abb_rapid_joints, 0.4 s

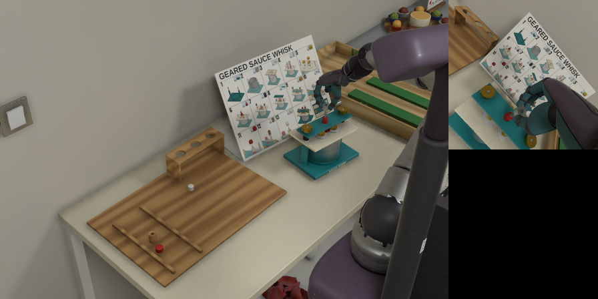R joints 84 56 60 77 -23 42 -44, 519 -392 209, 2 -3 -100, 99 13 2, 12, tips 15 35 124, 23 62 125, 6 62 125, -10 43 56, -22 42 51. Torso joints 719. Base. Camera -365 906 1248, 57 -55 -62, -70 -71 -1
MoveAbsJ [83.9,55.5,60.2,77.4,-23.3,41.7,-44.4], vmax, fine, tool0;
g_MoveTo 12.2;
Set_thumb [14.7,34.8,124.1];
Set_index [23.4,62.0,125.0];
Set_middle [6.2,62.1,124.9];
Set_ring [-9.9,43.2,55.8];
Set_little [-21.8,41.7,51.0];
Set_torso [718.6];
Set_base [0.0,0.0,0.0];

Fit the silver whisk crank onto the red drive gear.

MoveAbsJ [84.4,56.5,60.2,78.5,-23.8,39.9,-46.0], vmax, fine, tool0;
g_MoveTo 0.4;
Set_thumb [15.2,54.3,116.9];
Set_index [21.7,52.3,122.2];
Set_middle [6.0,51.0,119.9];
Set_ring [-10.1,43.5,55.6];
Set_little [-21.4,41.5,51.5];
